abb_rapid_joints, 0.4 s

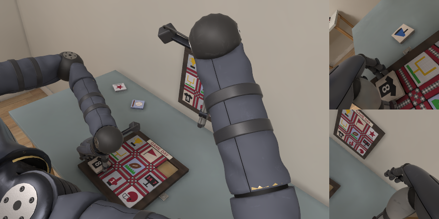R joints 118 71 -74 117 -89 98 -135, 437 -313 377, 0 0 -100, 100 0 0, 96, tips 15 -12 123, 21 106 124, 4 106 125, -13 107 122, -28 104 102. L joints 83 -2 -104 107 89 -115 -164, 333 4 35, 0 0 -100, -12 -99 0, 53, tips 14 -10 125, 24 -78 126, 6 -78 126, -10 -41 60, -22 -40 55. Torso joints 634. Camera 9 -491 721, 63 47 -62, 64 -77 7
T_ROB_R: MoveAbsJ [118.4,71.4,-73.9,117.2,-88.8,98.3,-134.6], vmax, fine, tool0;
T_ROB_R: g_MoveTo 96.0;
T_ROB_R: Set_thumb [15.0,-12.1,123.1];
T_ROB_R: Set_index [21.1,105.7,124.2];
T_ROB_R: Set_middle [4.0,106.3,125.3];
T_ROB_R: Set_ring [-12.5,106.7,121.6];
T_ROB_R: Set_little [-28.1,104.4,102.2];
T_ROB_L: MoveAbsJ [83.3,-2.2,-103.7,107.0,88.8,-115.3,-164.5], vmax, fine, tool0;
T_ROB_L: g_MoveTo 52.9;
T_ROB_L: Set_thumb [14.2,-10.4,124.6];
T_ROB_L: Set_index [23.7,-78.4,125.7];
T_ROB_L: Set_middle [6.2,-78.2,125.7];
T_ROB_L: Set_ring [-9.7,-41.3,60.5];
T_ROB_L: Set_little [-21.6,-40.2,55.3];
Set_torso [634.5];

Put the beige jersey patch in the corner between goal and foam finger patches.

T_ROB_R: Set_thumb [14.9,-12.0,123.1];
T_ROB_L: MoveAbsJ [82.8,-1.8,-103.0,105.1,90.3,-115.3,-165.1], vmax, fine, tool0;
T_ROB_L: g_MoveTo 37.9;
T_ROB_L: Set_thumb [15.2,-15.4,123.6];
T_ROB_L: Set_index [23.1,-75.5,125.8];
T_ROB_L: Set_middle [6.2,-76.6,124.7];
T_ROB_L: Set_ring [-9.8,-41.3,60.2];
T_ROB_L: Set_little [-21.4,-40.2,55.3];
